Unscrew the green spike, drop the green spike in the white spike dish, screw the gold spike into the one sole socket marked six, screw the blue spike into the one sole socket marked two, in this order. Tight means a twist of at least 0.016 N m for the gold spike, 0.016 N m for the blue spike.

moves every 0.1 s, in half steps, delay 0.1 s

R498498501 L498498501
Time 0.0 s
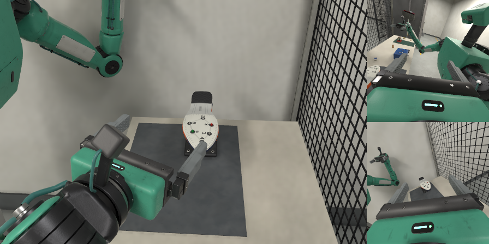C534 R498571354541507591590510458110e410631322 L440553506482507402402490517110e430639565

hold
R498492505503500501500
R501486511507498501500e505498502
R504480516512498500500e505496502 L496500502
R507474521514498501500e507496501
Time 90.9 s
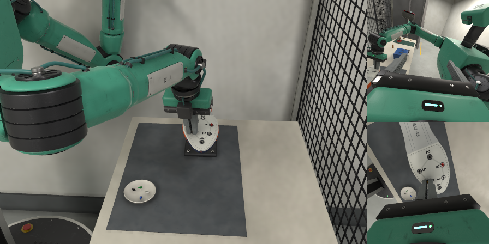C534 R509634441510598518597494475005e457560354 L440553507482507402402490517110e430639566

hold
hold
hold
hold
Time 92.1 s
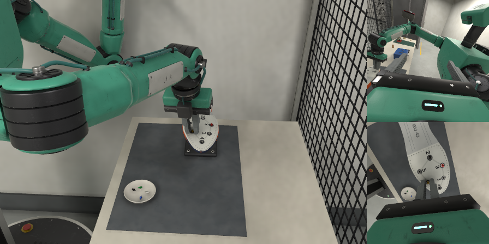C534 R509634442510598517597494475012e457560354 L440553507482507402402490517110e430639566

R498498496493432488500
R496498497489400481500e502512499
R497498499488390479500
R497498499488388479500e502506504
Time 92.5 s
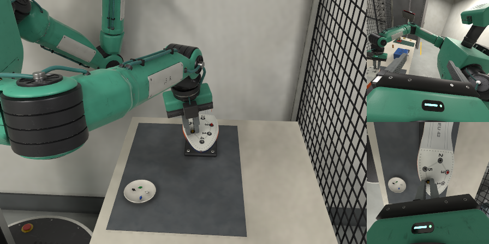C534 R509634442511598518591484537012e457562353 L440553507482507402402490517110e430639566

R499498498489390481500
R499496498489390481500
R499498498488388479500e502512499
R496500497487388480500
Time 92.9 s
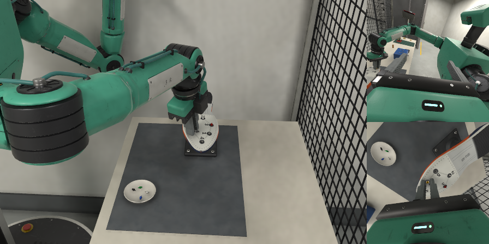C534 R510634442510598518532479592012e457564352 L440553507482507402402490517110e431639566

R497498499487390480500e502504504
R497498499488388479500
R497498499488390479500
R497498499488388479500e501506502
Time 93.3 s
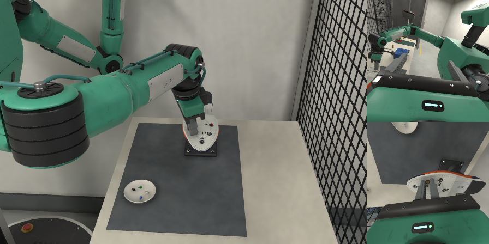C534 R509634442511598518453489588012e457566352 L440553507482507402402490517110e430639566

R497498499488388479500
R497498499488388479500
R496500497487390480500e503506505
R498498496487390480500
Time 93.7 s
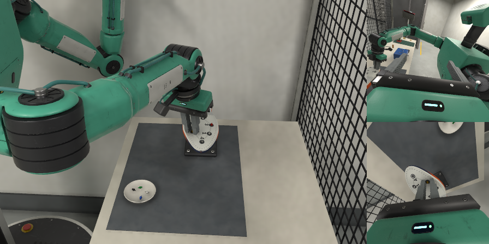C534 R509634442510598518403505525012e457567352 L440553507482507402402490517110e431639566

R499498498488388479500
R497498499488388479500e501504502
R497498499488388479500
R497498499488390479500
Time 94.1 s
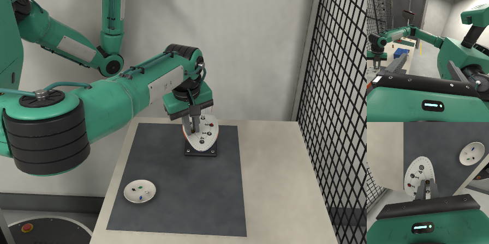C534 R509633442510598518418519446012e457567352 L440553507482507402402490517110e431639566

R499500498488390479500e502504504
R499498498488388479500
R497498499488390479500
R496498497488390479500e502506504
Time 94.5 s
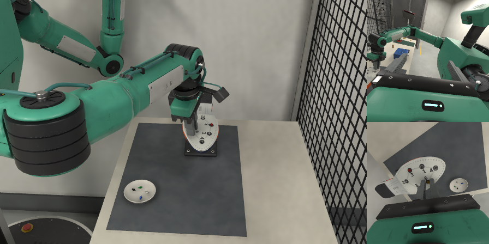C534 R509634442510598518486520403012e457569352 L440553507482507402402490517110e430639566

R498498496487390480500
R499498498487388480500
R497500499488388479500e501504502
R497500499491414484500
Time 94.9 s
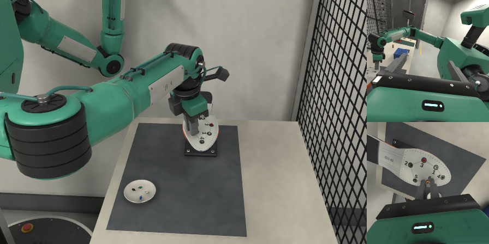C534 R509634442510598518564507423012e458569352 L440553507482507402402490517110e431639566

R497498499495456491500
hold
hold
R498498496501502502496
